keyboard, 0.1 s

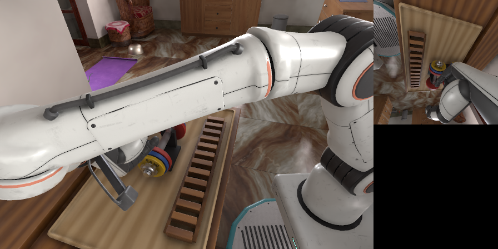R -80 333 369, 57 16 80, -43 89 13, 42, tips 21 23 176, 22 111 178, 9 61 105, -14 57 94, -30 56 84. Base. Camera 596, -3 65 76, 100 4 0

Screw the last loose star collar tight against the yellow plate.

esc
